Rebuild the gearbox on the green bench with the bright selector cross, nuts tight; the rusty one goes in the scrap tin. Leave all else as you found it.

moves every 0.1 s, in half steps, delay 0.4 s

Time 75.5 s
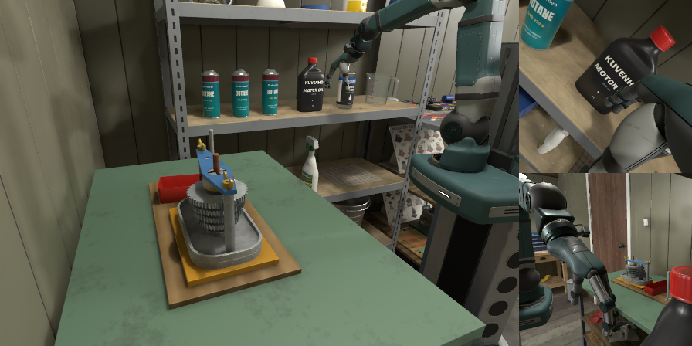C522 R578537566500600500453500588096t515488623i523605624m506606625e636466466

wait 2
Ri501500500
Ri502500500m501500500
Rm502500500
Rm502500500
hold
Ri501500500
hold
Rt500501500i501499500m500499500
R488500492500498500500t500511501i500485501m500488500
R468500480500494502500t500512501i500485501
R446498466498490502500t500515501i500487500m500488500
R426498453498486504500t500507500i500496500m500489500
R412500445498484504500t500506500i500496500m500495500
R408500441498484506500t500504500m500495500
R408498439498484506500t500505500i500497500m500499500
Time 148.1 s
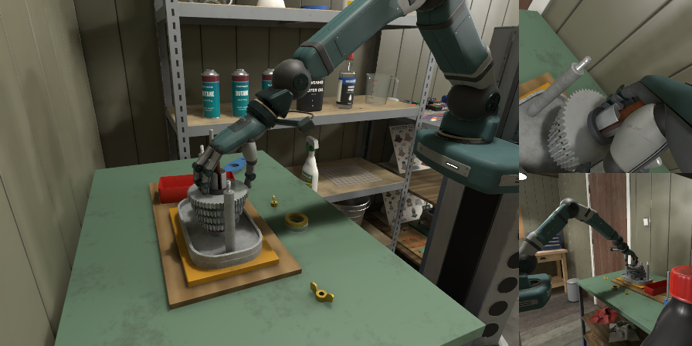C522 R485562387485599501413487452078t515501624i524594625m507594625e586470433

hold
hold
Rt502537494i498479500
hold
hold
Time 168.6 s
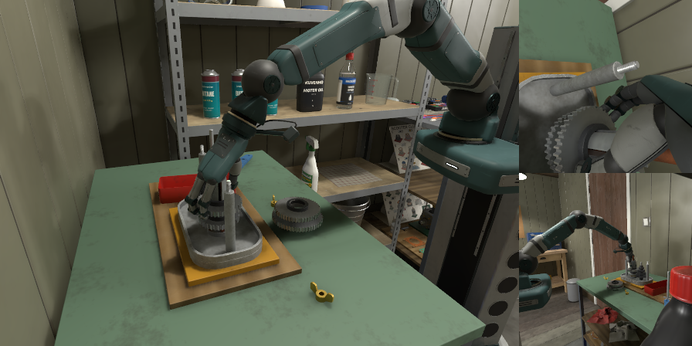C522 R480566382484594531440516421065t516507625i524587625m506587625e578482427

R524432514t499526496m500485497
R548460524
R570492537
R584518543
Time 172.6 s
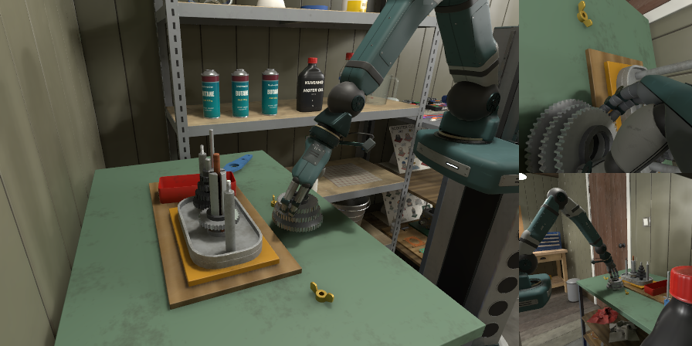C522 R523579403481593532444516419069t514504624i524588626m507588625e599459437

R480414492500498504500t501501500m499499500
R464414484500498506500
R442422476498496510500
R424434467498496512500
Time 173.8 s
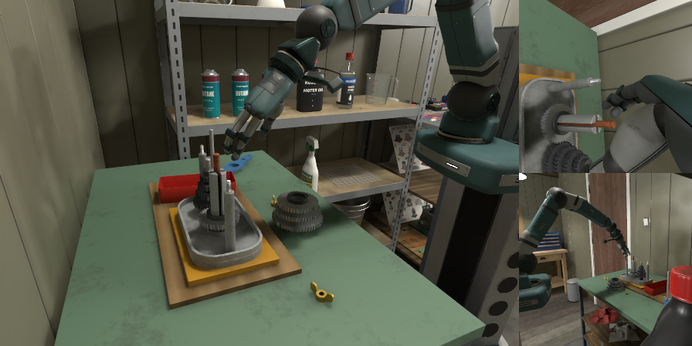C522 R493541390464589528447505415087t515496624i524598625m506598625e600459437

R492514496
R498506498500500502500
hold
hold
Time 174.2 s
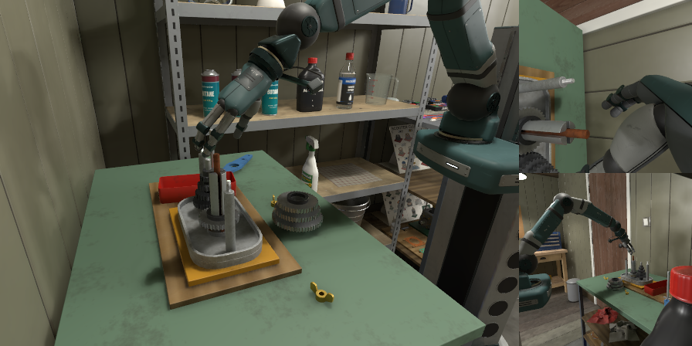C522 R483540385458587526449501414087t515496624i524598625m506598625e593464434

hold
hold
R500500500
R500500500500500500500
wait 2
R500522500
R500548498
R500574498
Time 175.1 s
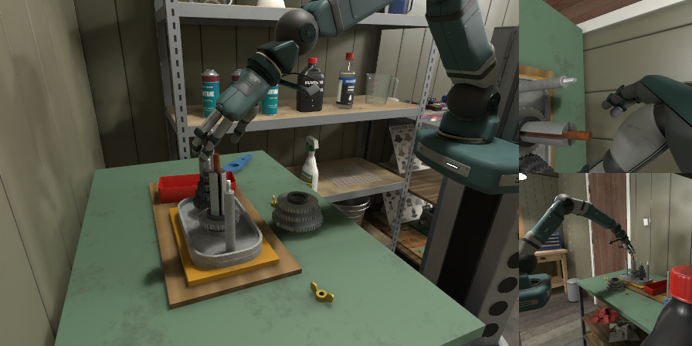C522 R483541385457586526449500414087t515496624i524598625m506598625e592465434

R502590500
R502596500
R500596500
R500584500
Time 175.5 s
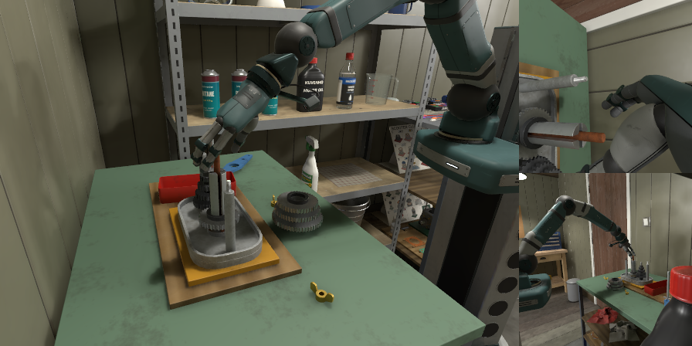C522 R482548384457587526449500414087t515496624i524598625m506598625e591466433

R500568500
R502546500
R502530498
R500514498
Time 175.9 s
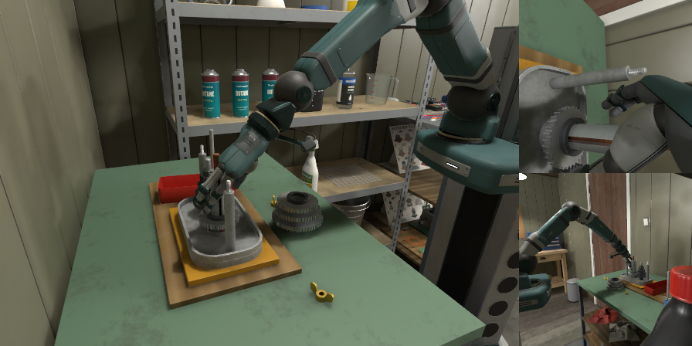C522 R483569384457587526449501414087t515496624i524598625m506598625e585473430

hold
hold
hold
R500502500t500513500i499488500m500488500
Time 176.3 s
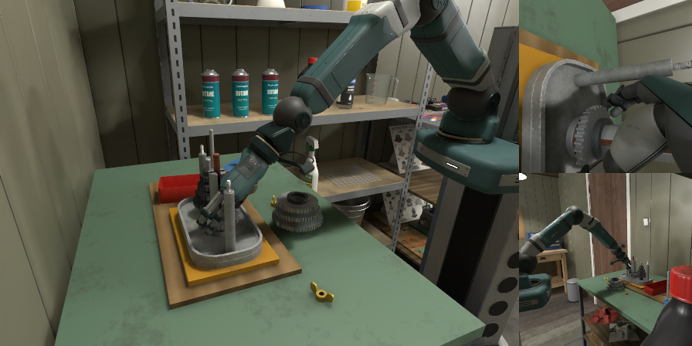C522 R483578384457587526449500414087t515496624i524598625m506598625e581478428

hold
Rt500512500i500489500m500488500
Rt500504501i500501501m500498500
R502500502t500514501i500497501m500494499
Rt501525500i499491501m500489499
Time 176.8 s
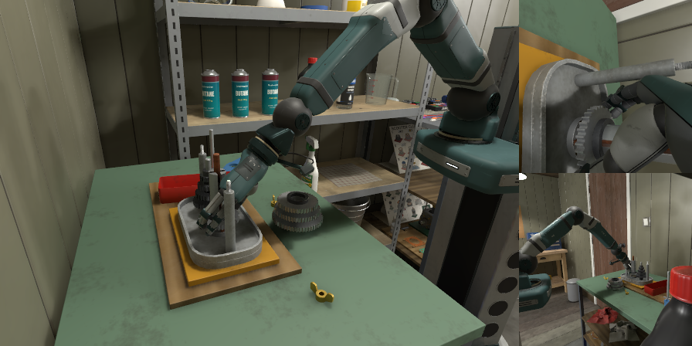C522 R483578384457587526449500414076t515501624i524592626m506593626e581478428

Rt501526499i499489500m500487499
Ri499488500m500486499
R500498500
R498488500
R498472502
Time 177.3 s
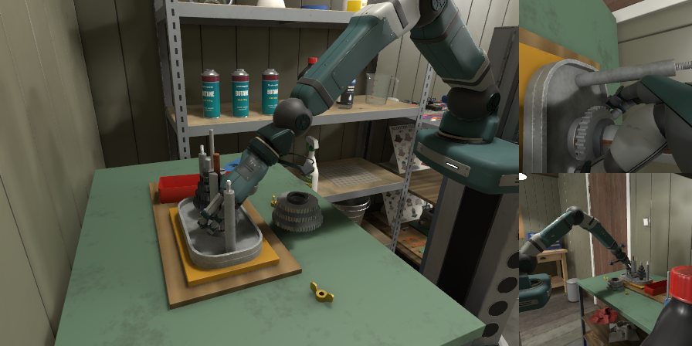C522 R483578384457587526449500414073t515504625i524591626m506593625e581478428

R500446502
R502424500
R500412500
R500410500
R500412502
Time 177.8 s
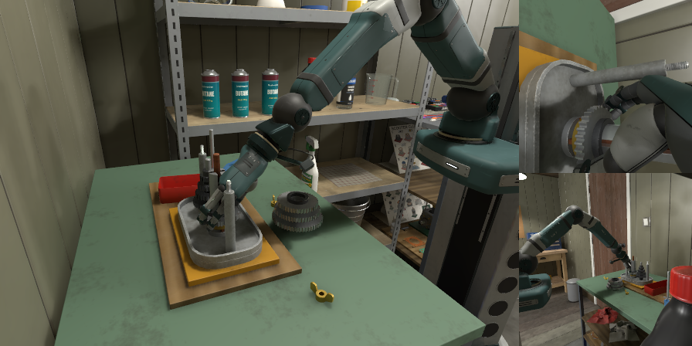C522 R483575384457587526449501414073t516504625i524591626m506592625e582477428

R500410502
R502410502
R508414504
R532442516
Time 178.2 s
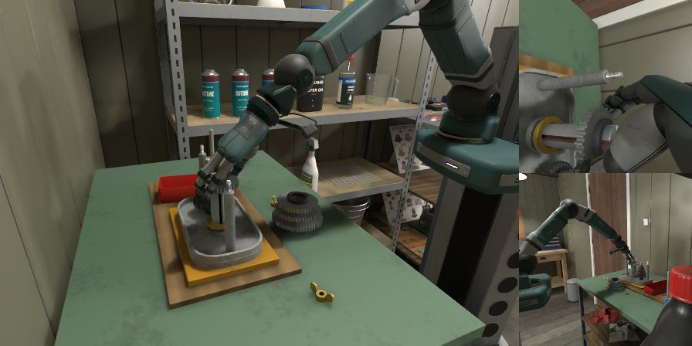C522 R483556384457587526449500414073t516504625i524590626m506592626e587470431

R560480530
R572520537
R574548539
R572562539
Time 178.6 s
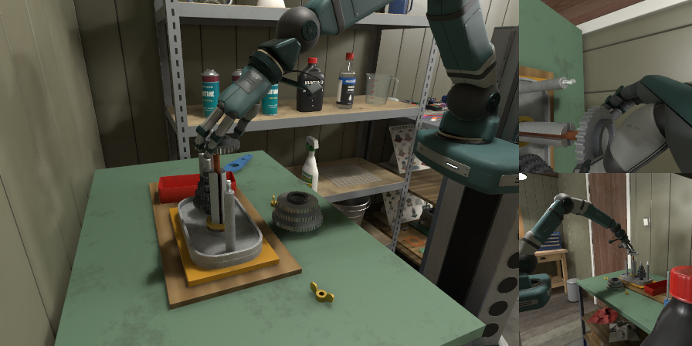C522 R484538385457586526449500414073t516504625i524590626m506592626e593464434

R572562539t499525498i499489500
R574560537
R572560537
R566556535500502498500
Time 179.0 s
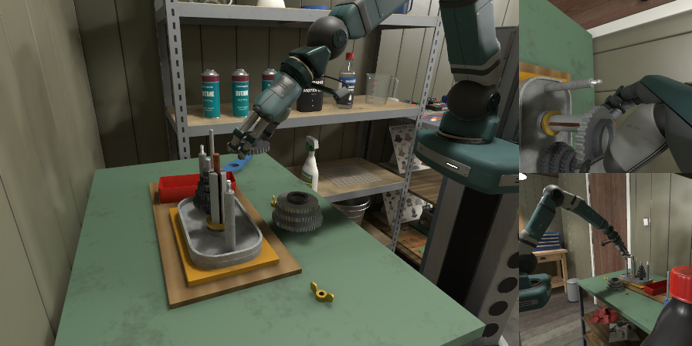C522 R499545393457586526449500414073t516503625i524590626m506592626e603456439

R560550532
R546540524
R532530516
R520528510
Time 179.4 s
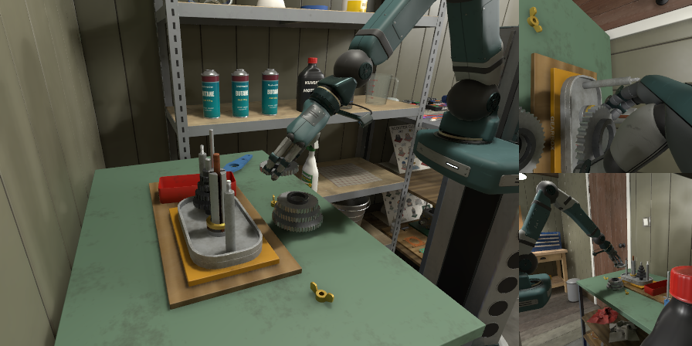C522 R515558401457586526449500414073t516504625i524591626m506592626e609453442

R510526506
R504518502
R500506500
R500500500
